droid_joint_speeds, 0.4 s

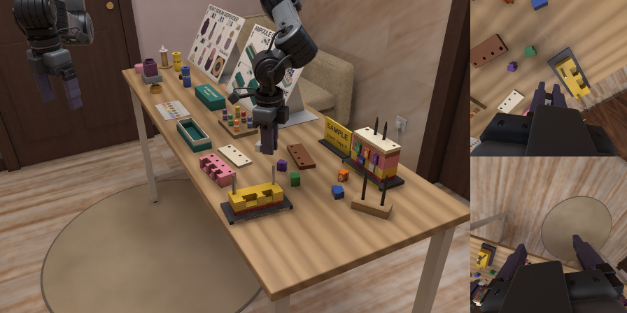R joints 12 -7 -42 100 8 -114 35, 390 42 1110, 0 0 -100, 0 -100 0, 94. L joints -38 17 41 109 -83 -55 150, 134 475 961, 0 2 -100, 99 10 0, 17. Torso joints 679. Base. Camera 937 906 1481, -71 -48 -51, -53 84 -5

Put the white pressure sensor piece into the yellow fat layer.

[0.00, 0.01, 0.00, 0.01, 0.00, -0.01, 0.00, 0.00, 0.00, 0.99, -0.79, -0.23, 0.66, 0.37, -0.96, 0.91, -0.002, 0.000, 0.000, 0.000]
